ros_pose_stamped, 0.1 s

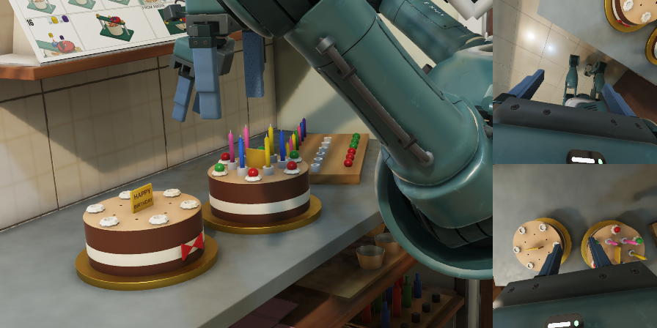R 524 -134 206, 35 -3 -94, -9 -100 -1, 50. L 307 173 288, 0 0 -100, 0 -100 0, 110. Base. Camera -16 891 427, 39 -88 -27, -92 -38 -6
right_pose: {position: {x: 0.5245, y: -0.1340, z: 0.2059}, orientation: {x: 0.983, y: -0.046, z: 0.176, w: 0.005}}
right_gripper: {position: 0.0503}
left_pose: {position: {x: 0.3072, y: 0.1728, z: 0.2876}, orientation: {x: 1.000, y: 0.000, z: 0.000, w: 0.001}}
left_gripper: {position: 0.1100}
base: {forward: 0.0000, left: 0.0000, turn_left: 0.000}

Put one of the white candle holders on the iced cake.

right_pose: {position: {x: 0.5132, y: -0.1883, z: 0.2110}, orientation: {x: 0.987, y: -0.024, z: 0.159, w: 0.004}}
right_gripper: {position: 0.0469}
left_pose: {position: {x: 0.3073, y: 0.1728, z: 0.2874}, orientation: {x: 1.000, y: 0.000, z: 0.000, w: 0.000}}
base: {forward: -0.0001, left: -0.0001, turn_left: 0.000}
